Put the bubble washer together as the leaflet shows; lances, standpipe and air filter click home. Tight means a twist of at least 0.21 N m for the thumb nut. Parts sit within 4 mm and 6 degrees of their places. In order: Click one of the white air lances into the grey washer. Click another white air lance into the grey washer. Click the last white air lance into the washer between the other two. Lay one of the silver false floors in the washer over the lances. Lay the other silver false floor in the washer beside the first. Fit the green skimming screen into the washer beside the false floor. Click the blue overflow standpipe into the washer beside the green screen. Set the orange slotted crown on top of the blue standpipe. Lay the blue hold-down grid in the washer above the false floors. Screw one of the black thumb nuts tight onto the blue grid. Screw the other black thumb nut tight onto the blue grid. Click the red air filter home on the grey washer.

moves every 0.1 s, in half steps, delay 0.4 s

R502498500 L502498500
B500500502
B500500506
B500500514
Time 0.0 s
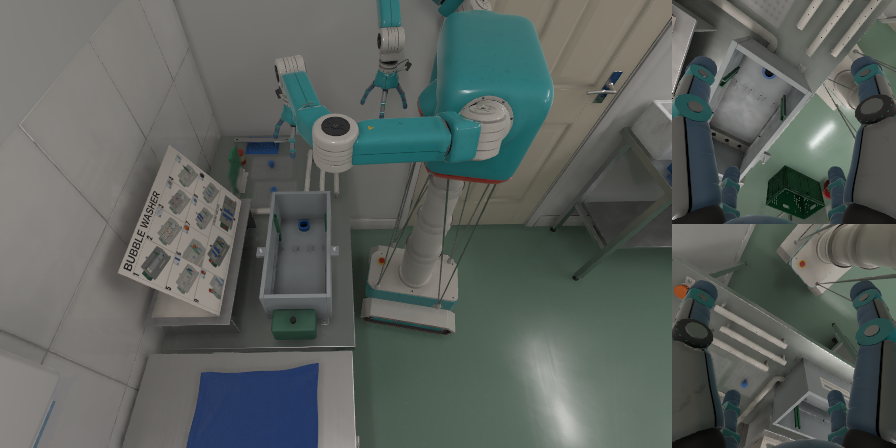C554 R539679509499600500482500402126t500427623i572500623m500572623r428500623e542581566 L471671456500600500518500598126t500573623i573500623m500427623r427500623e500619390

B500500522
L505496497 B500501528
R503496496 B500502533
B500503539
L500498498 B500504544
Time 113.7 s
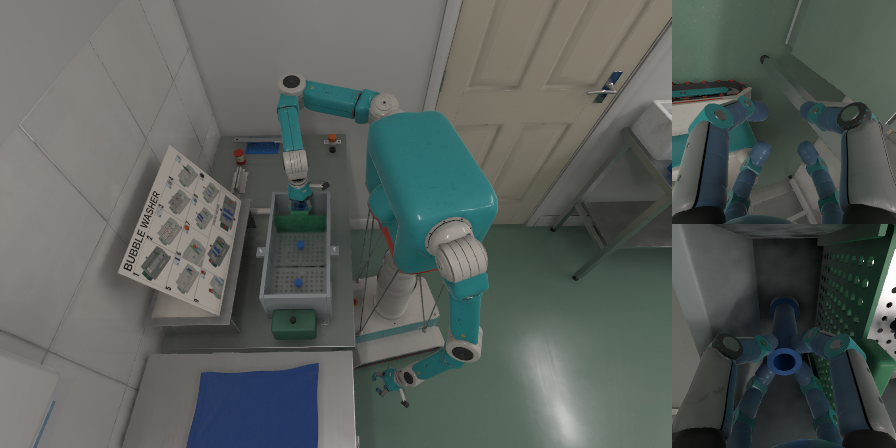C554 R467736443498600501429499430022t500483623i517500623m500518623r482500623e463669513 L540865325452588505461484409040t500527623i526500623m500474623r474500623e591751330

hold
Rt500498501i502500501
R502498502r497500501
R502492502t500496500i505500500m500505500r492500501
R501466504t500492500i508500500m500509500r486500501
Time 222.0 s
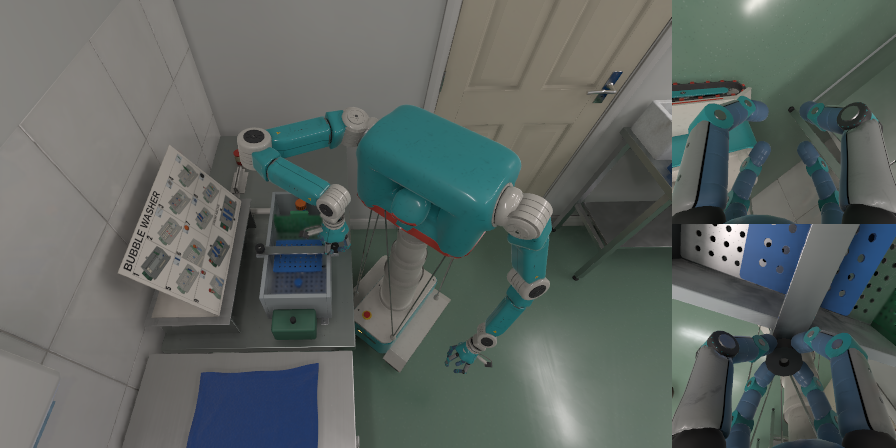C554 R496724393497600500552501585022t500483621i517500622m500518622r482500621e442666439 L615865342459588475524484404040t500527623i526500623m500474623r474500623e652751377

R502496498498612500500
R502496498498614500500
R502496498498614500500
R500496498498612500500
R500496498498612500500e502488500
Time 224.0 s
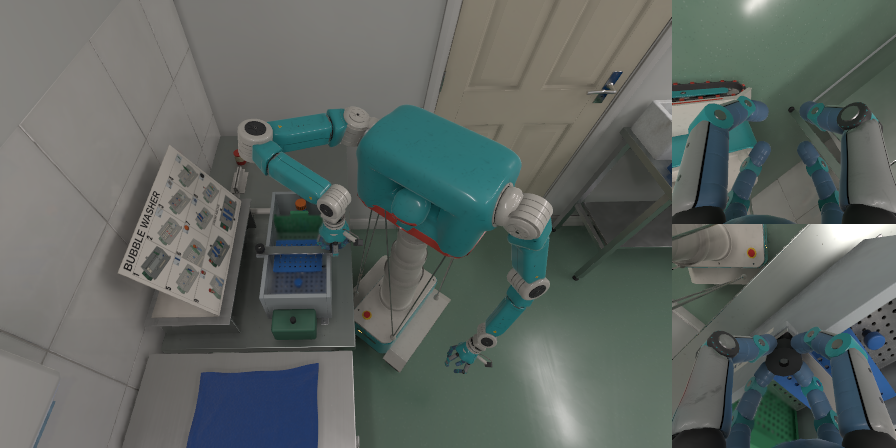C554 R496724393498600500400498502022t500483621i517500621m500518622r482500621e444659439 L615866342459588475524484404040t500527623i526500623m500474623r474500623e652751377

R500496500500500502500
hold
hold
R500496500500498500500t500516491i476500485m500475485r525500485
R500496500500496500500t500506497i491500496m500491496r509500496
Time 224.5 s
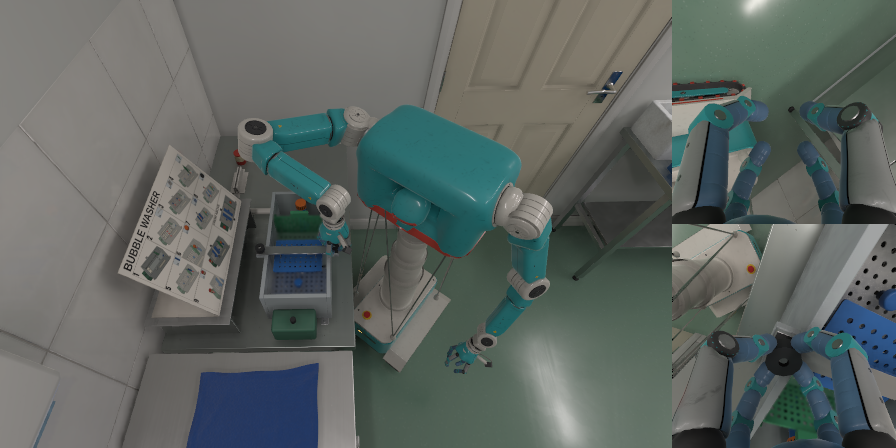C554 R496724393498600500406498535022t500482621i517500622m500518622r481500622e444658439 L615866342459588475524484404040t500527623i526500623m500474623r474500623e652751377

R500496500500492500500t500499500i501500500m500501500r499500500
R500496502500484500500t500498500i502500500m500502500r498500500
R500498502500464500500t500497500i503500500m500503500r498500500
R500498500500442500500t500496500i503500500m500503500r497500500e500500500
R502498500502416500500t500494500i507500500m500505500r495500500
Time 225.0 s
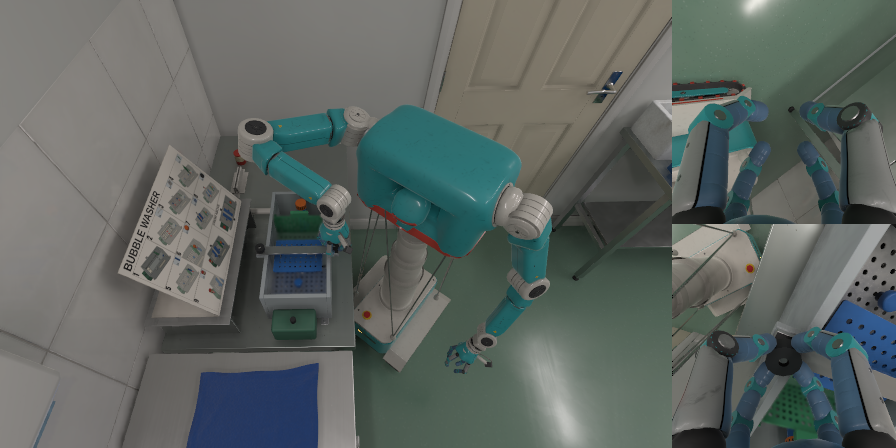C554 R496724392498600500406498533024t500482622i518500622m500519622r480500622e444658439 L615866342459588475524484404040t500527623i526500623m500474623r474500623e652751377

R502498500502398500500t500494501i506500501m500505501r495500501
R502498502502390500500t500496501i505500501
R500498502502388500500
R500498502502388500500e500504500
R500498500502386500500i501500500m500501500
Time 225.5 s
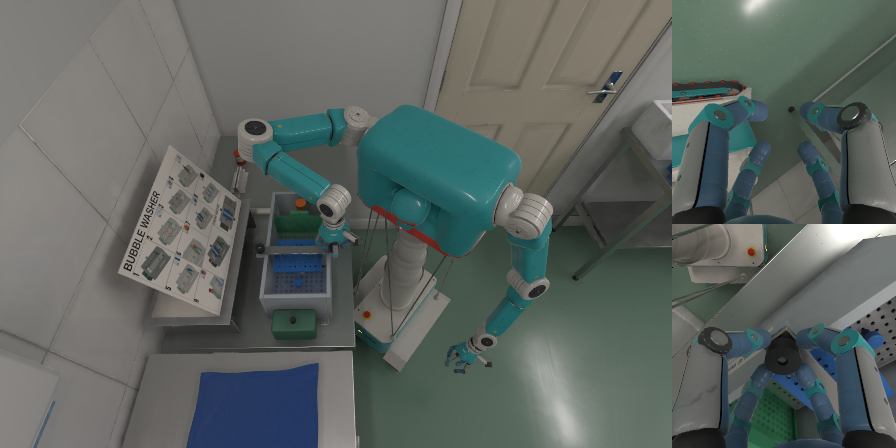C554 R496724392497600500402497481035t500475622i524500622m500524622r476500622e444658439 L615866342459588475524484404040t500527623i526500623m500474623r474500623e651751377

R502496500502386500500
R502498500502388498500
R500498500502388498500e498504502
R500498500502386500500
R500496500500386500500
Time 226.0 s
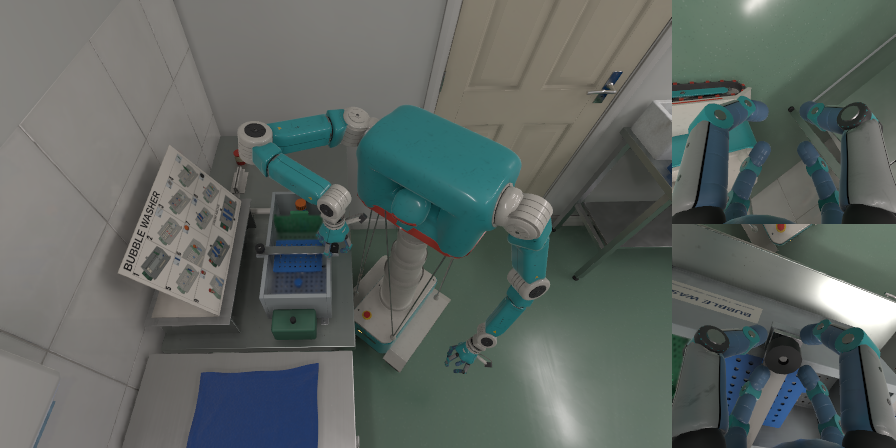C554 R496724393497600500457499410041t500473623i527500623m500527623r473500623e443660439 L615866342459588475524484404040t500527623i526500623m500474623r474500623e652751377

R502498502500388500500
R500498502502388500500
R500498500502388500500e500500500
R502498500502388500500
R502498502502388500500
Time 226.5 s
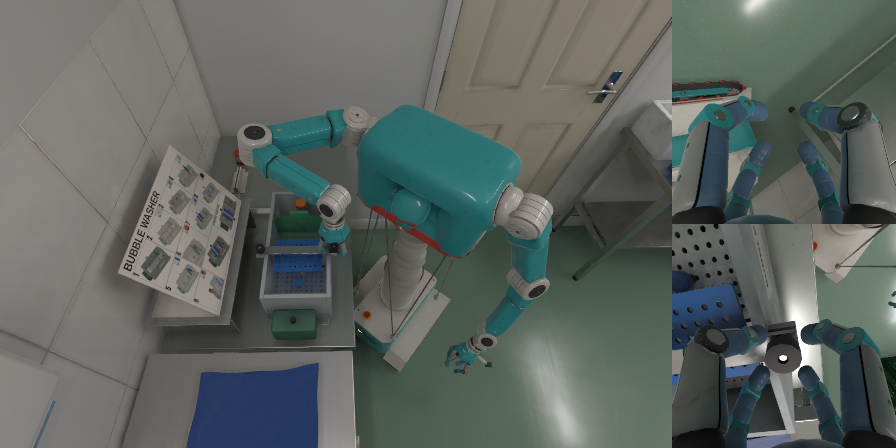C554 R496724392498600500565501424041t500473623i528500623m500527623r473500623e443662439 L615866342459588475524484404040t500527623i526500623m500474623r474500623e651751377

R500498502500388500500
R500498500500388500500
R500496500502388500500e503502496
R502496500502386500500
R502498500500386500500
